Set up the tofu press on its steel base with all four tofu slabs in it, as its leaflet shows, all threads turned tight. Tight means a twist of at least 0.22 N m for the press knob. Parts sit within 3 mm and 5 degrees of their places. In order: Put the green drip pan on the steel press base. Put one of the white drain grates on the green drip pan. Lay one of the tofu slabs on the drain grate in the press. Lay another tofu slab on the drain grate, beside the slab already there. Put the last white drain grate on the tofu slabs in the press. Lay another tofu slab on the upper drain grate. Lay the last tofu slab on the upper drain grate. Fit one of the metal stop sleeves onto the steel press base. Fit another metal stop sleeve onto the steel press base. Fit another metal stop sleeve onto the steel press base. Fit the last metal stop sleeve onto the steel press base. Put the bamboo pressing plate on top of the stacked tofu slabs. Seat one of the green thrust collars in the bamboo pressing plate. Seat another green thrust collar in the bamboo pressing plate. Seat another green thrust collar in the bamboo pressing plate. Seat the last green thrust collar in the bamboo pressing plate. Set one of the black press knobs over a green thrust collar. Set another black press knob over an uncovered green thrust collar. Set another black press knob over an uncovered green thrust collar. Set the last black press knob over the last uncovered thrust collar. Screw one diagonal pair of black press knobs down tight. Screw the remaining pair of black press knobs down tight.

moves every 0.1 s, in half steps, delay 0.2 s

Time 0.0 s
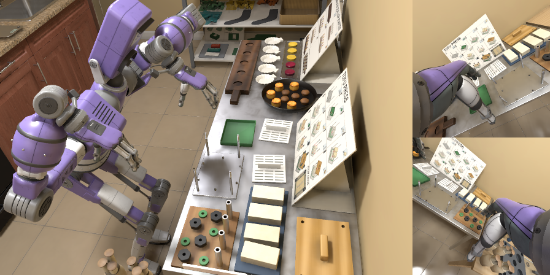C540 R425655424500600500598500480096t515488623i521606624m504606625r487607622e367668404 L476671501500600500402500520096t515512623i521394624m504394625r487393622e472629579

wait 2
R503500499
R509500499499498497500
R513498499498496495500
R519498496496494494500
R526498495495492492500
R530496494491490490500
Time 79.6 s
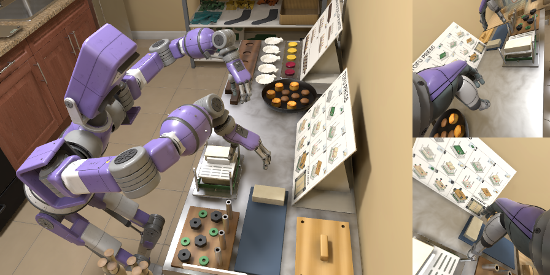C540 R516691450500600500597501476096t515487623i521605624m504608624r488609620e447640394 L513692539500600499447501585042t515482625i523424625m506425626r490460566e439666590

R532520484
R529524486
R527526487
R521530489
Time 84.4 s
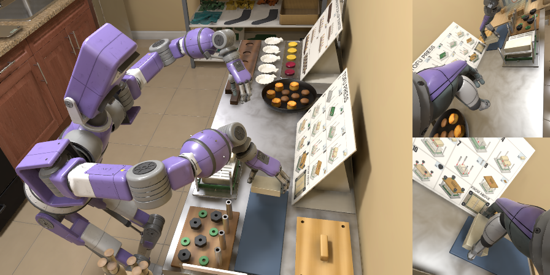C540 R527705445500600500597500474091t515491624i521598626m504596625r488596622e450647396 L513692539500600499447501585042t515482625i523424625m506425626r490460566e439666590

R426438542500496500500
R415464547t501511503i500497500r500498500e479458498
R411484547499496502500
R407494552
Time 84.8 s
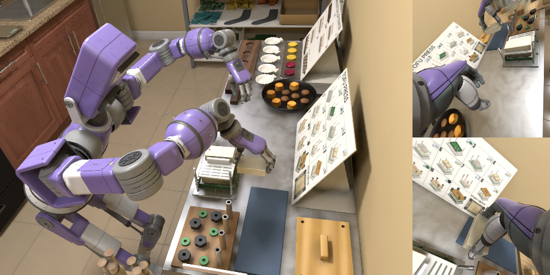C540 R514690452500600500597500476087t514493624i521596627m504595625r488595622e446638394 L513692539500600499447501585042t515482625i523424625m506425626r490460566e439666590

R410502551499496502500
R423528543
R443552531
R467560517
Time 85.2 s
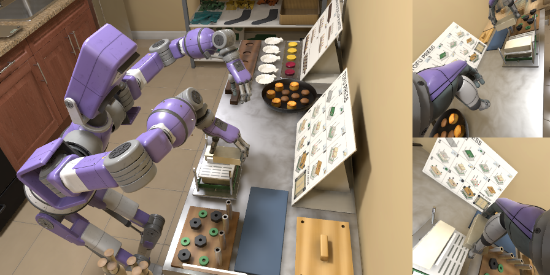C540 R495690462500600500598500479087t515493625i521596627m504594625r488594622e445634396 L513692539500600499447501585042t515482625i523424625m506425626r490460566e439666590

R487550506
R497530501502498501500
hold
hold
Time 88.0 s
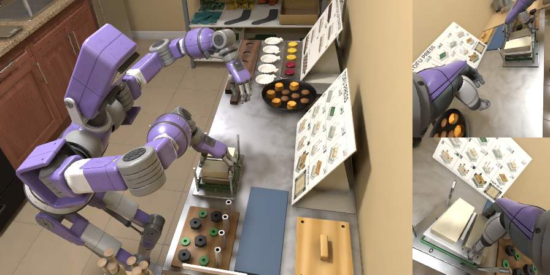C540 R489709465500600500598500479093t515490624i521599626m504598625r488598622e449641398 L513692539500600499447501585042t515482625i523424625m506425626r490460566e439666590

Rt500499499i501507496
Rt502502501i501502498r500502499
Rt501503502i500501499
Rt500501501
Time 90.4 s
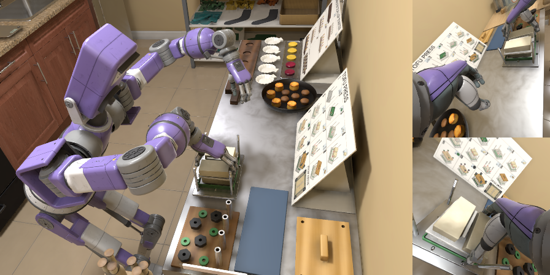C540 R487709465500600499598500479096t515482620i521608623m504612622r488612619e449641398 L513692539500600499447501585042t515482625i523424625m506425626r490460566e439666590

R503500499
R505500498i500501500
hold
hold
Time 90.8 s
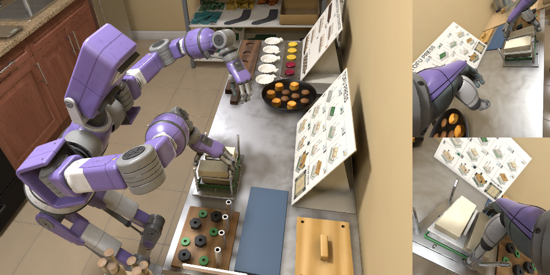C540 R487709465500600499598500479096t515482620i521612621m504612622r488612619e449641398 L513692539500600499447501585042t515482625i523424625m506425626r490460566e439666590

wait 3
Rt500506503i500494503m500495503r500495503
R502498501
Rt500506502i500493503m500495502r500494502
Rt500501500i500495502m500494501r500494501
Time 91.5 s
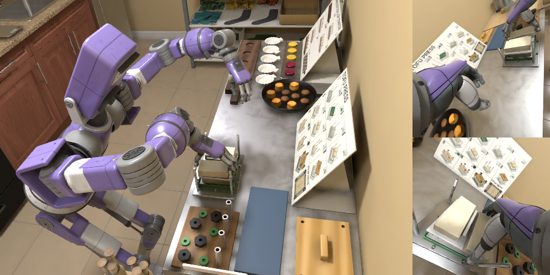C540 R487709465500600499598500479096t515484622i521609623m504609624r488610620e449641398 L513692539500600499447501585042t515482625i523424625m506425626r490460566e439666590

Ri500499500m500495500r500495500
Ri500502499m500495500r500495500
Rt500499500m500495500r500495500
Rm500495500r500495500
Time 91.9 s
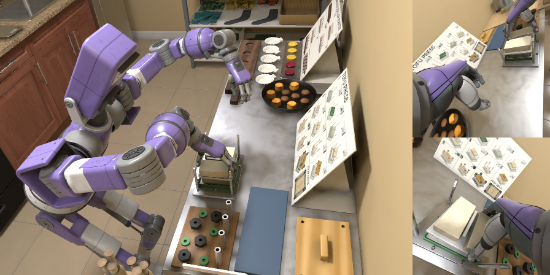C540 R488709465500600499598500479096t515486622i521605624m504602625r488603622e449641398 L513692539500600499447501585042t515482625i523424625m506425626r490460566e439666590

Rm500495500r500495500
Rt500506502i500498501m501500500r500499500
Rt500510503i500497501
Rr500499500
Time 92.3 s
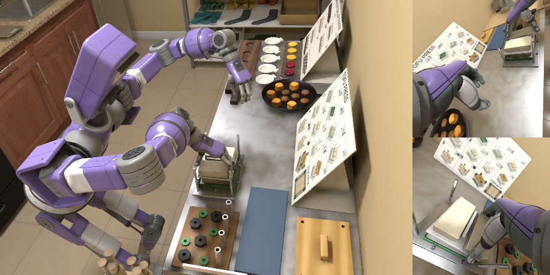C540 R488709465500600499598500479096t515483621i521604625m504598625r488598621e449641398 L513692539500600499447501585042t515482625i523424625m506425626r490460566e439666590

R500500500m500497500
Rt499506502i500498501
Rr500497501
hold
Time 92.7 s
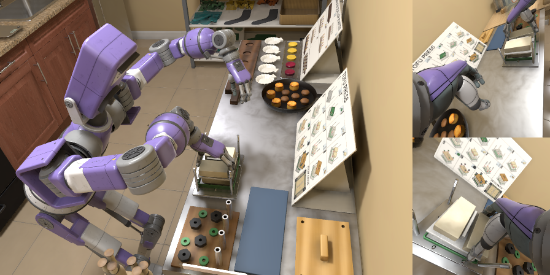C540 R487709465499600500598500479096t515487623i521603625m504599625r488599621e449641398 L513692539500600499447501585042t515482625i523424625m506425626r490460566e439666590

hold
R502498501m499499500r500499500
R504498501
R506500500
R506502500
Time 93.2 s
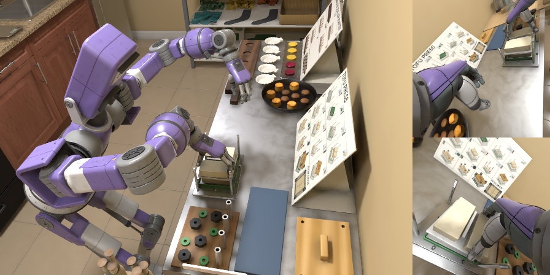C540 R488709465499600500598500479096t515488623i521601626m504598625r488598622e449641399 L513692539500600499447501585042t515482625i523424625m506425626r490460566e439666590

R504502500501502498500
R502502501t500504501
R500500500500500500500t500501500
R500500500t500499500i500501500m500501500r500501500
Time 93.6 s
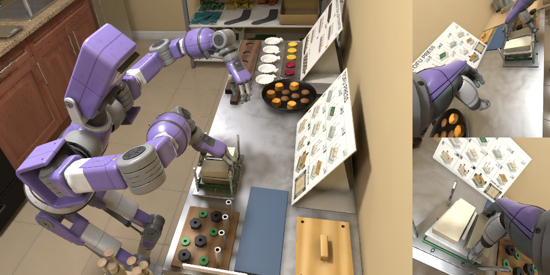C540 R489709465500600500598500478096t514488623i521601626m503598625r488598622e449641399 L513692539500600499447501585042t515482625i523424625m506425626r490460566e439666590

Rt500498499i500502499m500502500r500502500
Rt500497499i500503499m500503500r500503500
Rt500497498i500503499m500503500r500503500
Rt500494497i500506497m500507500r500506500
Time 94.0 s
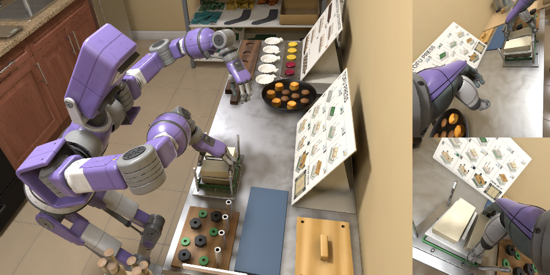C540 R489709465500600500598500479096t515486622i521602625m503600625r488600622e449641399 L513692539500600499447501585042t515482625i523424625m506425626r490460566e439666590

Rt500494496i500507496m500512496r500513496
Rt500497498i500507496r500511496
Rm501506497
hold
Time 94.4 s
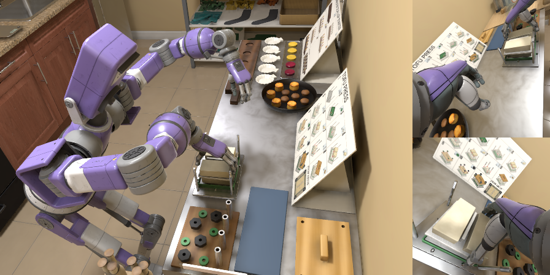C540 R489709465500600500598500479096t515480619i521610621m503611622r488611619e449641399 L513692539500600499447501585042t515482625i523424625m506425626r490460566e439666590

Ri500501500
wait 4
Rt501504503i500495503m500496503r500495503
hold
Rt500505503i500493503m500495503r500495503
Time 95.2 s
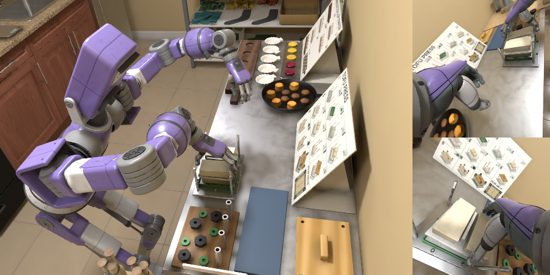C540 R489709465500600500598500479096t515481619i521612621m504612622r488612619e449641399 L513692539500600499447501585042t515482625i523424625m506425626r490460566e439666590

Rt500506502i500494502m500494501r500495501
Rt500503501m500494501r500495501
Rr500495500
Ri500495501m500494500r500494500
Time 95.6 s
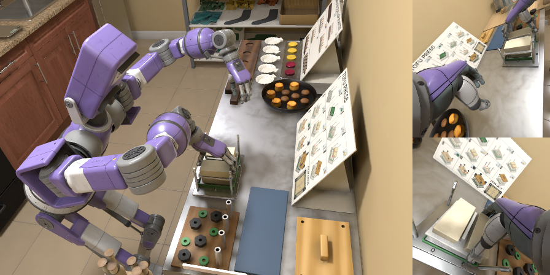C540 R489709465500600500598500479096t515487622i521604625m504604625r488605621e449641399 L513692539500600499447501585042t515482625i523424625m506425626r490460566e439666590

Ri500492501r500495500
R500502500i500498500m500495500r500495500
Rt500504501i500499500m500500501r500499500
Rt500509503i500499501m500500501r500499500
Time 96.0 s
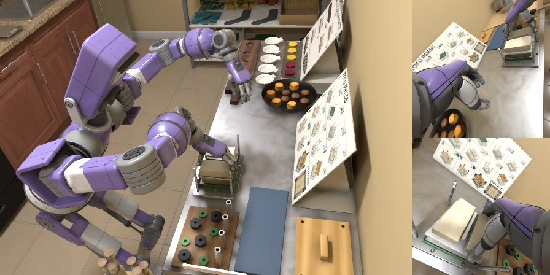C540 R489709465500600500598500479096t515485622i521599625m504599625r488599621e449641399 L513692539500600499447501585042t515482625i523424625m506425626r490460566e439666590

Ri500497501
Rt500511504i500492501m500494500
Rt500510503
Rr500498501
Ri500495501
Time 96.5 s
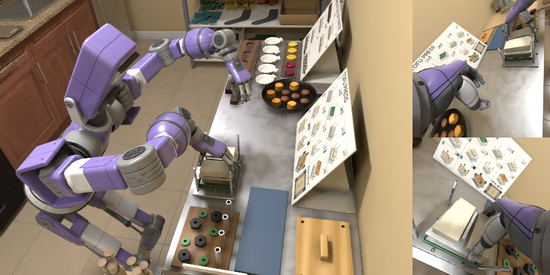C540 R489709465500600500598500479096t515487623i521598625m504598626r488599621e449641399 L513692539500600499447501585042t515482625i523424625m506425626r490460566e439666590

Rm500497500r500499500
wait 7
R502498501
R503496503500502500500
R505498504
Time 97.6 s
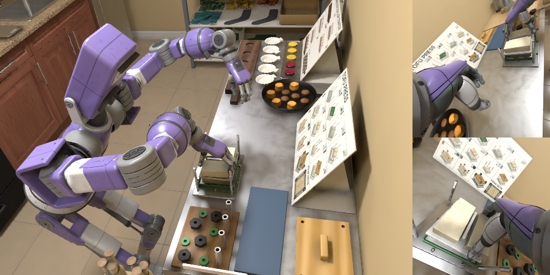C540 R489709465500600500598500479090t515491624i521596626m504596626r488598621e449641399 L513692539500600499447501585042t515482625i523424625m506425626r490460566e439666590

R503502503501502498500t500504501m500497500r500499500
R501502503
Rt500503501m500498500
Rt500501500i500499500m500499500
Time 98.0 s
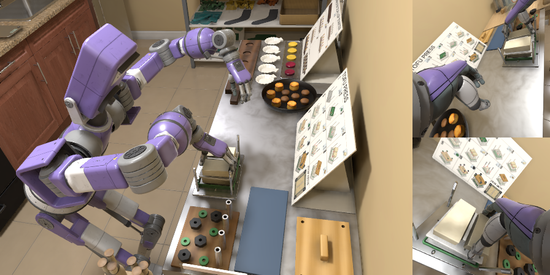C540 R489709466500600500597500477089t515491624i521595626m504596626r488597621e450641399 L513692539500600499447501585042t515482625i523424625m506425626r490460566e439666590

Rt501500500i500501500m500501500r500501500
Rt501499500i500502500m500502500r500502500
Rt500498500i500503500m500503500r500503500
Rt500498499i500503500m500503500r500504500
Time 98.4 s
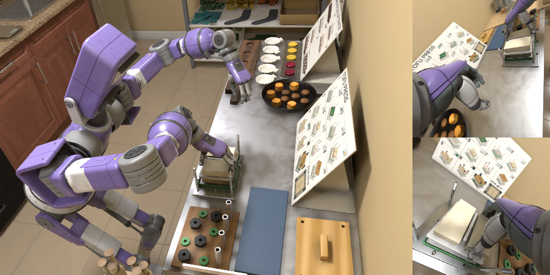C540 R489709466500600500597500477093t515489624i521597626m504597626r488598622e450641400 L513692539500600499447501585042t515482625i523424625m506425626r490460566e439666590

Rt500495498i500507499m500508500r500508500
Rt500490494i500512495m500514496r500513496
Rt500491495i500511495r500511496
Rt500497498
hold
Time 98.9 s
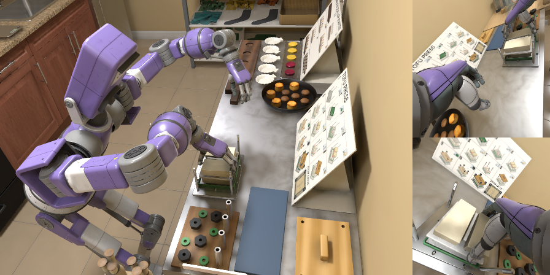C540 R489709466500600500597500477096t515482620i521607623m504609624r488609620e450641400 L513692539500600499447501585042t515482625i523424625m506425626r490460566e439666590

hold
hold
hold
hold
hold
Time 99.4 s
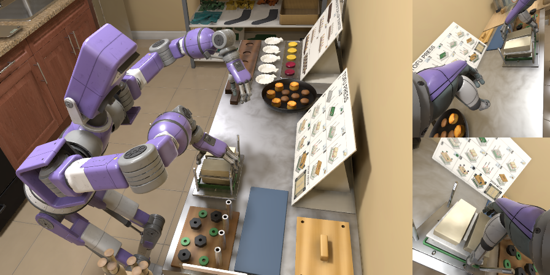C540 R489709466500600500597500477096t515481619i521612621m504613622r488613618e450641400 L513692539500600499447501585042t515482625i523424625m506425626r490460566e439666590

R500476500t500495498i500506496m500506496r500506496
R500454504499500502500t503491495i500509494m500509494r500508494
R507454526501500513500t500492495r500508495
R512470552505498526500t500495496
R516490569507496533500t498498498
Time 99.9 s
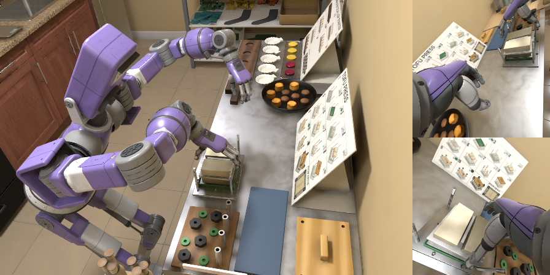C540 R490702468497600500597503477096t517474616i521620615m504620617r487621613e449638401 L513692539501600499447501585042t515482625i523424625m506425626r490460566e439666590

R515508566507496533500
R510530545505498521500
R505548521503500510500
R500552504501500503500e509522505
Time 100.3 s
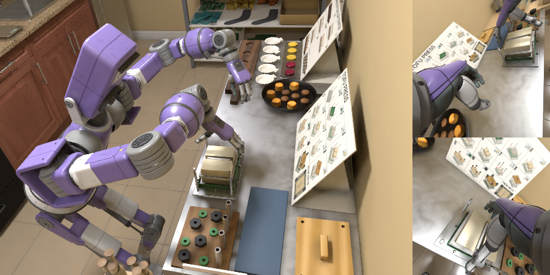C540 R492703481476597504595525480096t515472614i521621615m504622616r487623612e454643412 L513692539500600499447501585042t515482625i523424625m506425626r490460566e439666590

R500546500e506516502
R500526500
R500510500
hold
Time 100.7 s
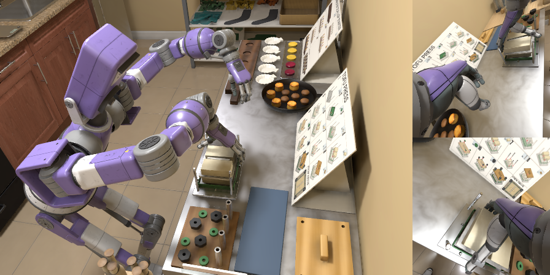C540 R492712481474597504594526480096t515472614i521621615m504622616r487623612e455647413 L513692539500600499447501585042t515482625i523424625m506425626r490460566e439666590

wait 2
R496500499
R493500497
R493500497
R494500498
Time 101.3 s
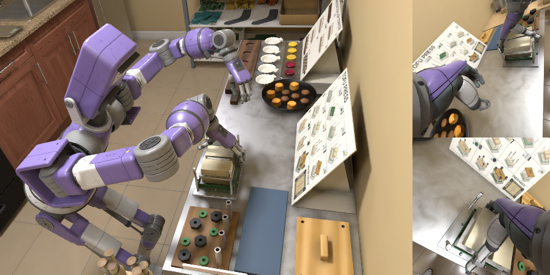C540 R491712481474597504594526480096t515472614i521621615m504622616r487623612e455647413 L513692539500600499447501585042t515482625i523424625m506425626r490460566e439666590

R496500499
R496500499
R496500500
R496500500
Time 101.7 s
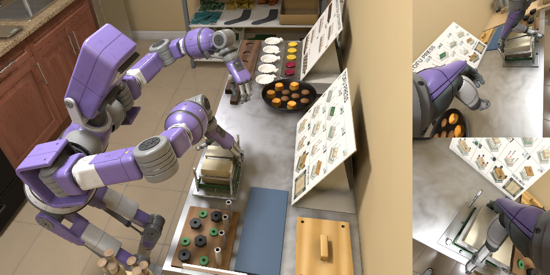C540 R490712481475597505594526480096t515472614i521621615m504622616r487623612e455646412 L513692539500600499447501585042t515482625i523424625m506425626r490460566e439666590

hold
hold
R504500501
R506500502
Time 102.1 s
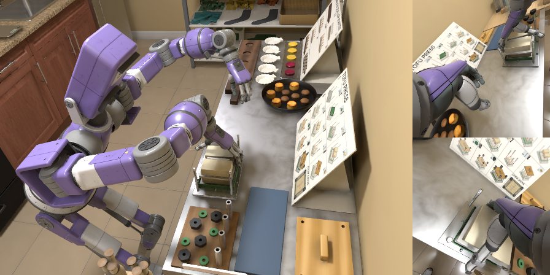C540 R490712481475597505594526480096t515472614i521622614m504622616r487623612e455646412 L513692539500600499447501585042t515482625i523424625m506425626r490460566e439666590

R506500502
hold
hold
hold
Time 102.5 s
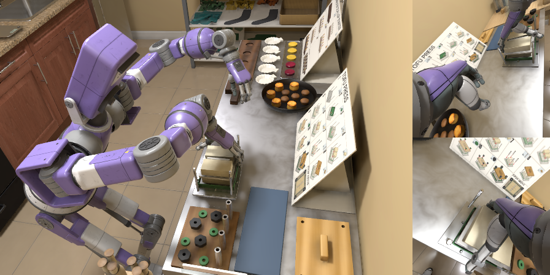C540 R491712481474597504594526480096t515472614i521621614m504622616r487623612e455647413 L513692539500600499447501585042t515482625i523424625m506425626r490460566e439666590

hold
R499500497
R495500496
R494500498
R494500498
R494500498
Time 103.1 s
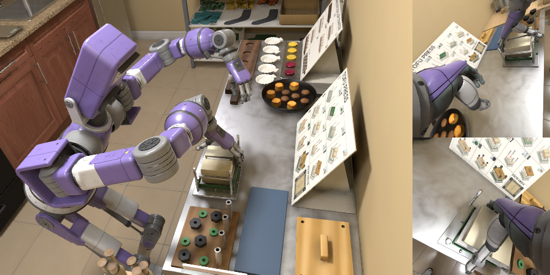C540 R490712481475597505594526480096t515472614i521621614m504622616r487623612e455646412 L513692539500600499447501585042t515482625i523424625m506425626r490460566e439666590

R494500498
hold
hold
R504500501
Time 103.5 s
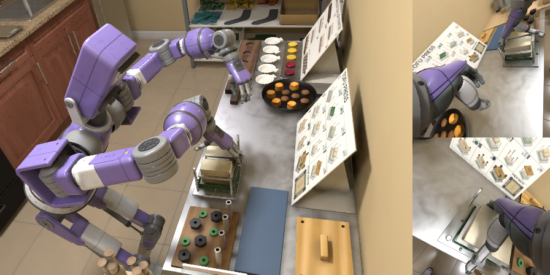C540 R489712480475597505595526480096t515472614i521622614m504622616r487623612e455646411 L513692539500600499447501585042t515482625i523424625m506425626r490460566e439666590

R509500504i499499500m499500500
hold
hold
hold
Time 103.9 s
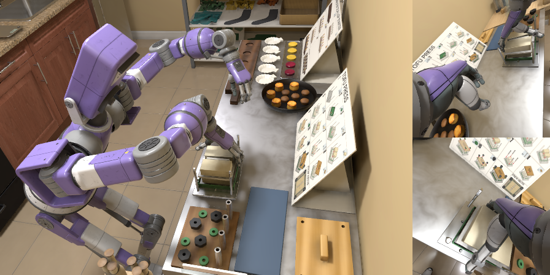C540 R490712481474597504594526480096t515472614i521621614m504622616r487623612e455647412 L513692539500600499447501585042t515482625i523424625m506425626r490460566e439666590

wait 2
R504494501
R506486500
R504468500m501500500
R503450499
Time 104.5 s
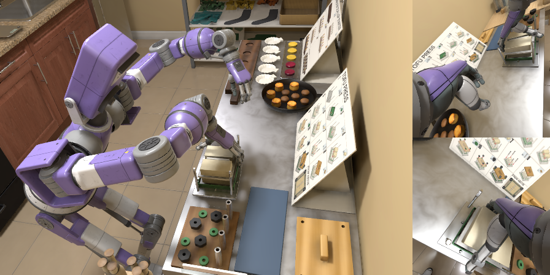C540 R491711481474597505594526480096t515472614i521621614m503622616r487623612e455646412 L513692539500600499447501585042t515482625i523424625m506425626r490460566e439666590

R501440498
R500446500
R500468500
hold
